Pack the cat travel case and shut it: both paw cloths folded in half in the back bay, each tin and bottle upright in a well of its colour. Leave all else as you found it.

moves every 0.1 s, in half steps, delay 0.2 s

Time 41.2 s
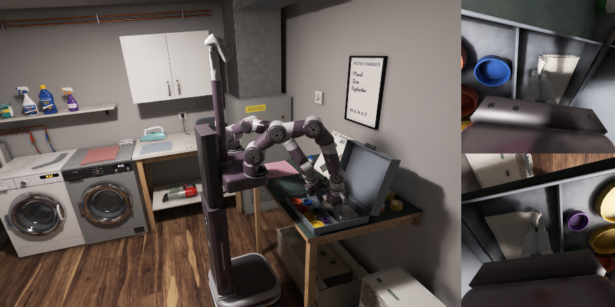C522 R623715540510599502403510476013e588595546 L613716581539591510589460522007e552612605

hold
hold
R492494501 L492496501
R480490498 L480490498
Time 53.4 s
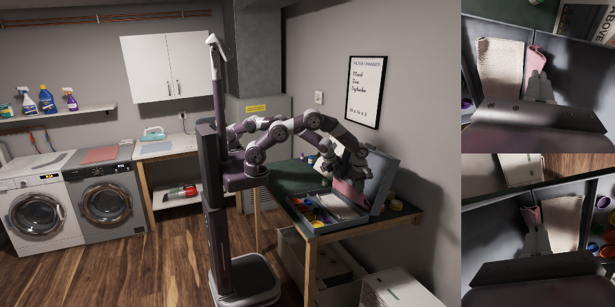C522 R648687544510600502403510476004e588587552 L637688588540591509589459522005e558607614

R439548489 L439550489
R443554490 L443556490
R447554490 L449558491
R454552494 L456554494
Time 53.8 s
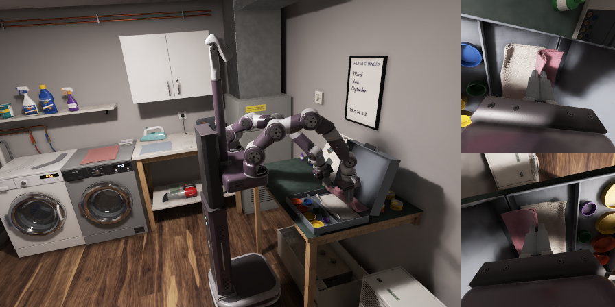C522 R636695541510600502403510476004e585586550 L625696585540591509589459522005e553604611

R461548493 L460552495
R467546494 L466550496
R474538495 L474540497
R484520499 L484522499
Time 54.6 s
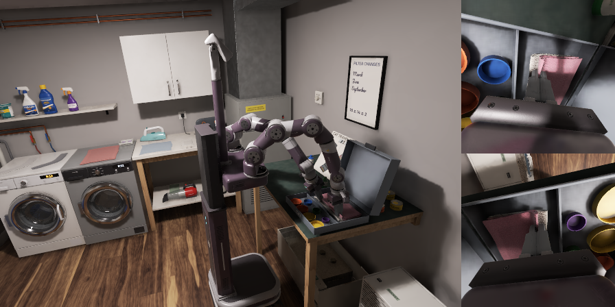C522 R624713538510599502404510476004e587593546 L613714582539591510589460522005e550611606

R498498500502500500516 L498498502500500498516
hold
hold
R498498502
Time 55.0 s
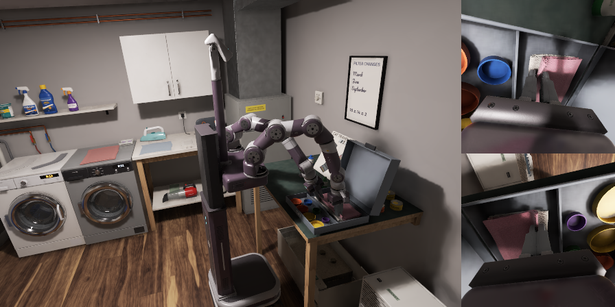C522 R624712538510599502403510476004e587593546 L612714582540591510589459522021e550611606

hold
L498498502
hold
hold
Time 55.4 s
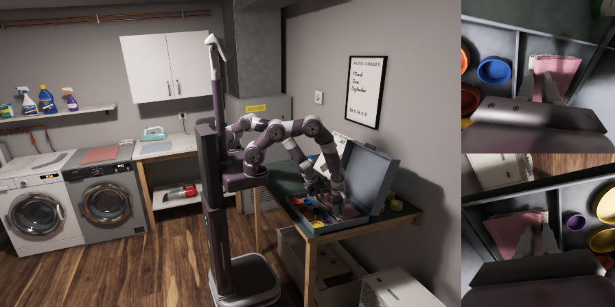C522 R624713538510600502403510476020e587593546 L613714582540591510589459522021e550611606

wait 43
R488492500 L488494500
R474486495 L474486495
R469474494 L469474494
R470460495 L470460495
R475440493500504500500e474448495 L474442499500500502500e490480500
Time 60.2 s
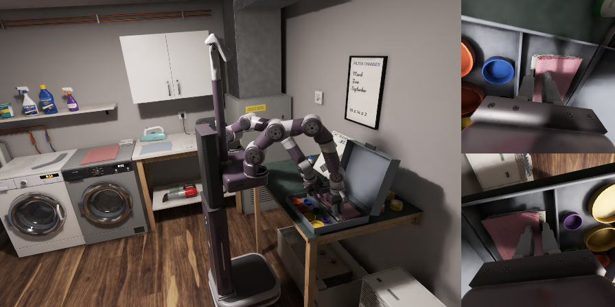C522 R621711538510600502403510476020e585592545 L610713582540591510589459522021e549609606

R475422490500508502500 L479426506501498504500
R479416480501518504500 L492416523499496508500
R485420473503528507500 L506418544498494514500
R492430464505534507500 L521430563497492518500
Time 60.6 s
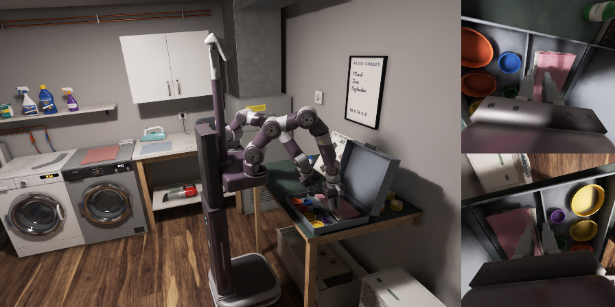C522 R616699536510599502403510479020e579580545 L605701581539592510589460522021e544600608

R500438457505536507500 L531446575496492520500
R505446448503536507500 L540468580493494519500
R508452443503536507500 L546486583491496519500
R511460439505536505500e497502485 L548506582489500516500e552508550
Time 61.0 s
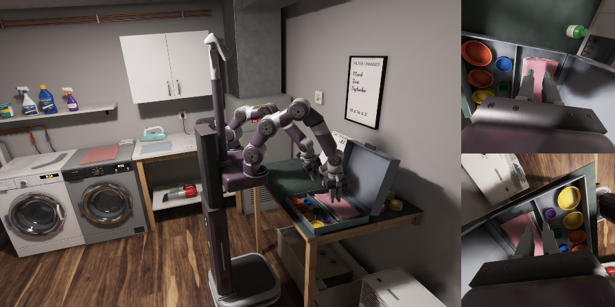C522 R614684528507600503400507502020e571572543 L609687593528596509591470528021e546589617

R513464437505536505500 L547524579487502514500
R516470436506538503500 L545538575486504512500
R515474438506536503500 L545544569484506511500
R509482459504524501500 L538542558480508511500
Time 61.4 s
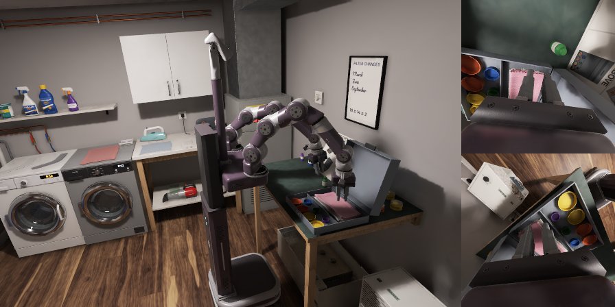C522 R616676517504600505403503526020e569571537 L619687608517599502594483530021e557590628

L530534546480510511500
R498496500 L517522531484510507500
L505510515
L499500504
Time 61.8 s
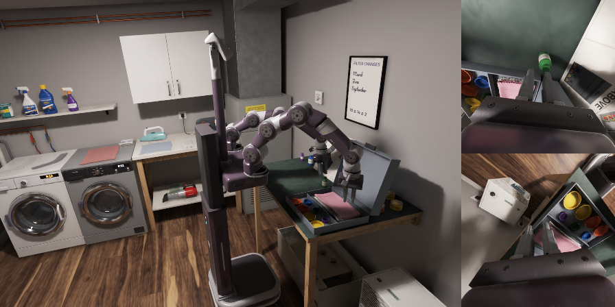C522 R620672506504600508411500546020e569573532 L629697622506599487596498526021e566603639

hold
L498498500500500500500
hold
hold
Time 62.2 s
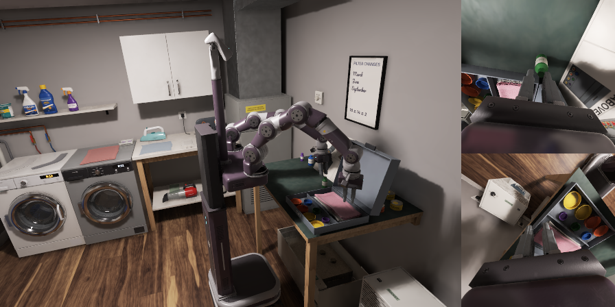C522 R619672506504600508411500545020e569573532 L630698624504599483597500524021e567606641

hold
hold
R496498501 L495498503
R495498505 L495498505
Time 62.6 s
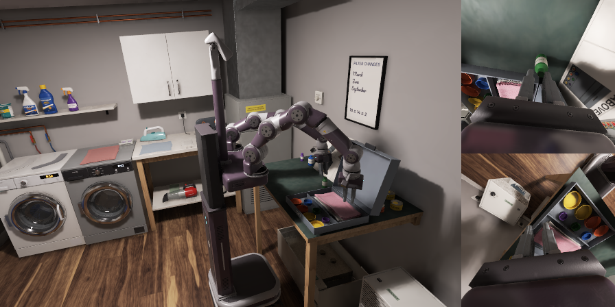C522 R620672506504600508411500545020e569573532 L630698624504599483597500524021e567606641

hold
hold
L496498501
hold
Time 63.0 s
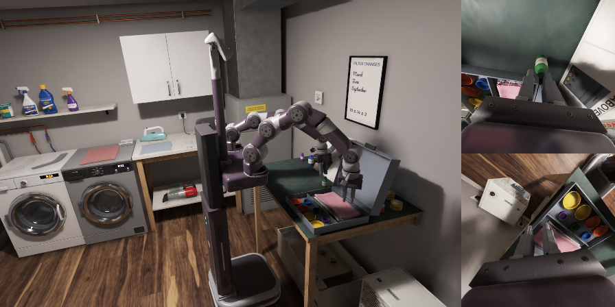C522 R619672507504600508411500545020e569573532 L629698625504599483597500524021e567606642

L500500500500500500538
L506510499
L513522498
L509542496
L505552495
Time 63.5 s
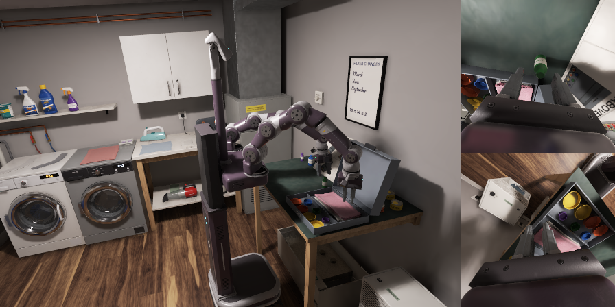C522 R619672506504600508411500545020e569573532 L630699624504599484597500524058e568607642

L501550496
L498536498
L496518499
hold
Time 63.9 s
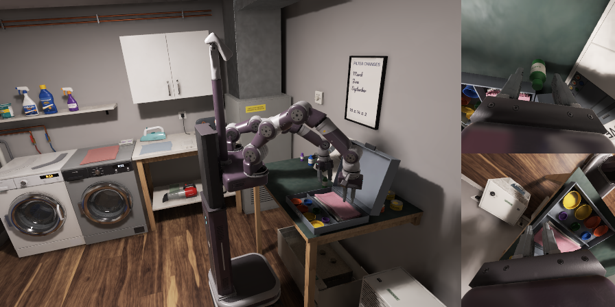C522 R619672506504600508411500545020e569573532 L632710623503599484597501524059e570617641

hold
L498498502500500500495
hold
L498498502500500500495
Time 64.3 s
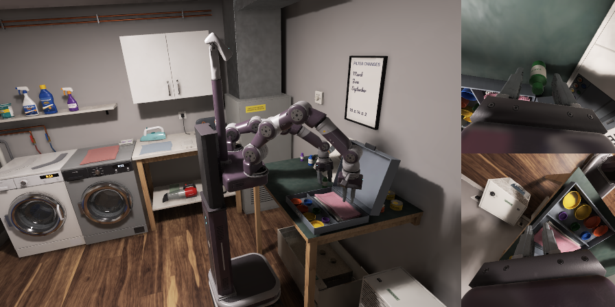C522 R619672506504600508411500545020e569573532 L632712623504599483597500524059e570619641

hold
L498496502498500498495
hold
L496498501500500500495
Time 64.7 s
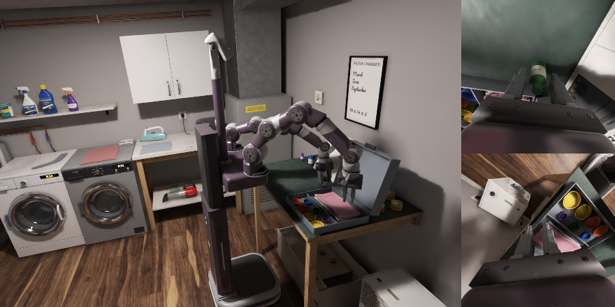C522 R619672506504600508411500545020e569573532 L632712623504599483597500524044e570620641

hold
L496498499500500500495
hold
L498498502500500500495
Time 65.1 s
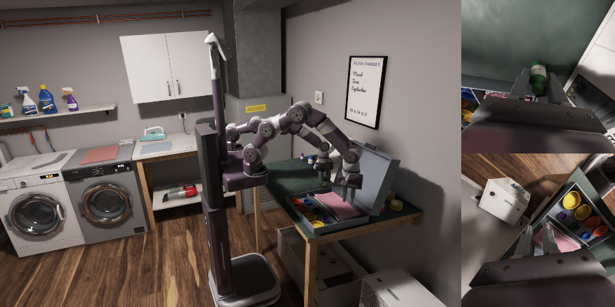C522 R619672507504600508411500545020e569573532 L632712623504598483597500524034e570619641

hold
L498498502500500500495
hold
L498498502500500500495
L494484499
